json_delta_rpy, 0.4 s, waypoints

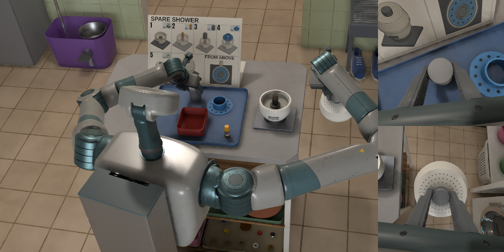R 685 -372 241, 47 -10 -88, 7 -99 15, 37. L 755 235 55, 53 0 -85, -1 -100 0, 49. Base. Camera -765 -624 1537, 62 37 -70, 42 -90 -11

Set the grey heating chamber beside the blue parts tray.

{"right": {"position": {"x": -0.4, "y": -0.7, "z": 0.1}, "rotation": {"roll": -0.1, "pitch": 0.1, "yaw": 0.1}, "grip": 0.21}, "left": {"position": {"x": 0.6, "y": -0.8, "z": -5.8}, "rotation": {"roll": -0.1, "pitch": 0.0, "yaw": 0.0}, "grip": 0.30}, "base": {"forward": 0.2, "left": 0.2, "turn_left": 0.0}}
